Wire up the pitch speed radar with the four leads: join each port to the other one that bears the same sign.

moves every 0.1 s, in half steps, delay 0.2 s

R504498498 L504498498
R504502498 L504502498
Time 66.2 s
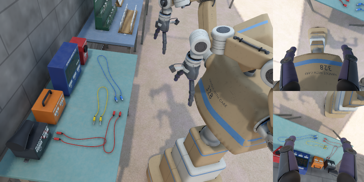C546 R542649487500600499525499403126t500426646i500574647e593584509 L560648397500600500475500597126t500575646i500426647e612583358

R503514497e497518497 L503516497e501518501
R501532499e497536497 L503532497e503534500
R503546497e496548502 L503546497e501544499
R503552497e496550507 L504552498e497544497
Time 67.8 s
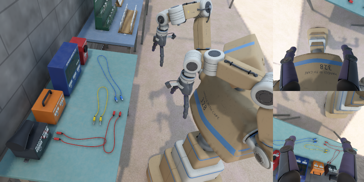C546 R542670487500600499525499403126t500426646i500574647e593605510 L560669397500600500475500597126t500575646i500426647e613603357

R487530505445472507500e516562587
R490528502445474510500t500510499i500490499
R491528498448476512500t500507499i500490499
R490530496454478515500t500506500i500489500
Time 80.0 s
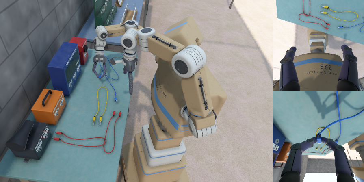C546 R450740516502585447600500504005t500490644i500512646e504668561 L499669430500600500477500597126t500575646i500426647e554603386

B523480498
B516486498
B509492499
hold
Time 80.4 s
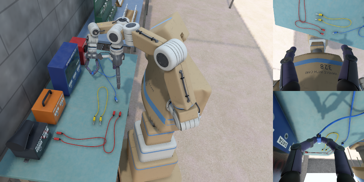C546 R437740524502585447600500503005t500490644i500512646e490668569 L486669437500600500478500598126t500575646i500426647e539603394

hold
hold
hold
hold
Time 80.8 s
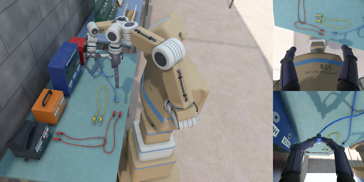C546 R436740525501585447600500503005t500490644i500512646e488668570 L485668438500600500478500598126t500575646i500426647e537602395

hold
hold
hold
R501490496500510500500
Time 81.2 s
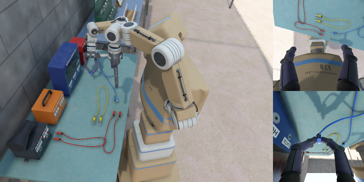C546 R435740525502585447600500503005t500490644i500512646e487668570 L484669438500600500478500598126t500575646i500426647e536603396

R501486493500522500500
R505484488500532494500
R508484483501538487500
R512488478497540476500i500450457
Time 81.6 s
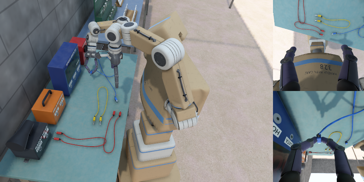C546 R435739524497585447600499493005t500490644i500512646e490668572 L484669438500600500478500598126t500575646i500426647e536603396

R515492478496542466500
R516496479491542459500
R516500479487544455500
R516502479482544454500
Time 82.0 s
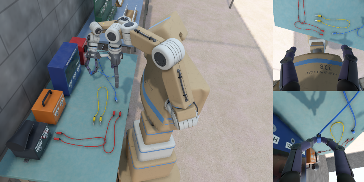C546 R437737520498584446591480464005t500490644i500512646e491669573 L484669438500600500478500598126t500575646i500426647e536603396

R515504481479542454500
R505508483477542457500
R496512486474544460500
R489512488470544462500
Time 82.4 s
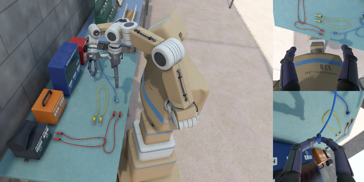C546 R440738516506576435565448445005t500490644i500512646e489671571 L484669438500600500478500598126t500575646i500426647e536603396

R485512492467544465500
R483512495464544468500
R483512498462544471500
R482512499459544474500
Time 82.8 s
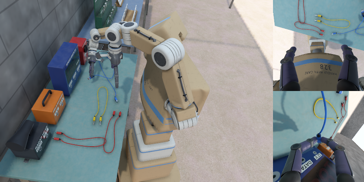C546 R437741514501558419528422444005t500490644i500512646e490677571 L484669438500600500478500598126t500575646i500426647e536603396

R482512499456546477500
R483510501455546481500
R483508501455544484500
R483508501460544488500
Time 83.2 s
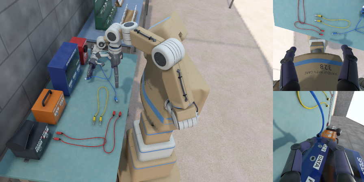C546 R432744514483534408497406466005t500490644i500512646e496687573 L484669438500600500478500598126t500575646i500426647e536603395

R482510499466546493500
R482508499474544498500e556554494
R482506499483540501500
R483504498490532502500t500531480i500450456
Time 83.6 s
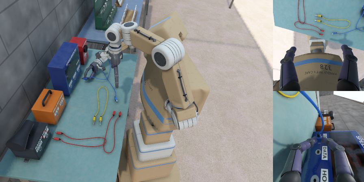C546 R427746514453510412483402498005t500490644i500512646e511703573 L485669438500600500478500598126t500575646i500426647e536603395

R486504498496526502500
R490500499
R493498499500506500500
hold
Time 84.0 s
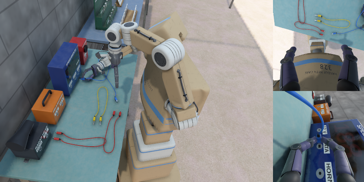C546 R423747515439507421483402505005t500490644i500512646e515707572 L484669438500600500478500598126t500575646i500426647e536603396

R501498499500502500500
hold
R503496497
hold
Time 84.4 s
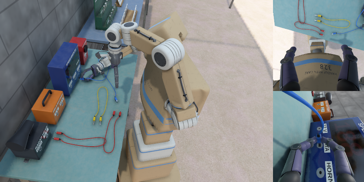C546 R422748515438507422483402505005t500490644i500512646e516708572 L484669438500600500478500598126t500575646i500426647e536603396

R497496500501500501500
R493498502
R490498502
R490496502
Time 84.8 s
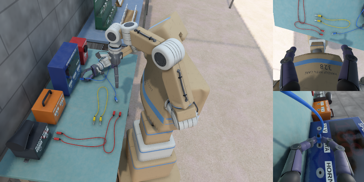C546 R422748515438507422484401505005t500490644i500512646e516708572 L485669438500600500478500598126t500575646i500426647e536603396

R493496502
R490496502
R490498502
R492496500
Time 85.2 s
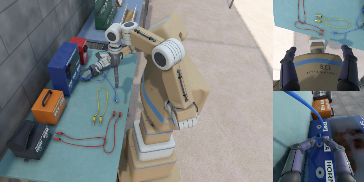C546 R419748515438507422484401505005t500490644i500512646e514708571 L484669438500600500478500598126t500575646i500426647e536603396

R492496500
R490496499
R490496499
R492496500
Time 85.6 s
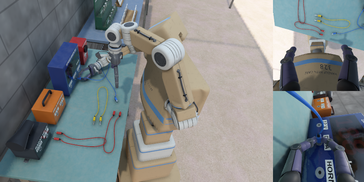C546 R417748516438507422484401505005t500490644i500512646e512709570 L484669438500600500478500598126t500575646i500426647e536603396

R492496500
R489496501
R485496502
R483494501
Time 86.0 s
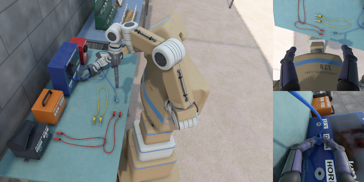C546 R415748516438507422484401505005t500490644i500512646e510709569 L485669438500600500478500598126t500575646i500426647e536603396

R501496499500500500500
hold
hold
R503496500501502501500
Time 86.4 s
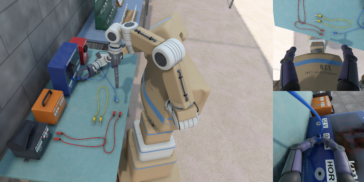C546 R414748516438506421483402505006t500490645i500512646e509709568 L484669438500600500478500598126t500575646i500426647e536603396

hold
hold
R500496500
R494494500
R486494501
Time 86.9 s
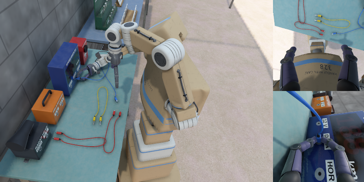C546 R414748516438506422484401505005t500490645i500512646e509709568 L484669438500600500478500598126t500575646i500426647e536603396

R480494501501502499500
R476494503
R473496503t500534476i500452461
R470496503
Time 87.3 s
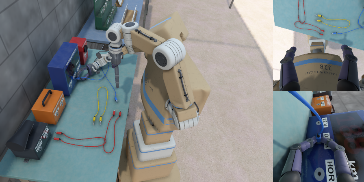C546 R413748516439507421483402505005t500489645i500511645e508709568 L485669438500600500478500598126t500575646i500426647e536603396

R470494503
R473494503
hold
hold
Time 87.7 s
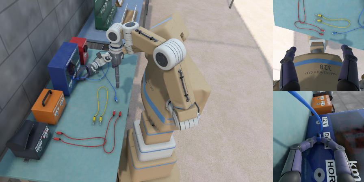C546 R412748516439507421483402505005t500489644i500511645e506710566 L486668438500600500478500598126t500575646i500426647e536603396

hold
R487494502501504501500
R501494501
R506494500
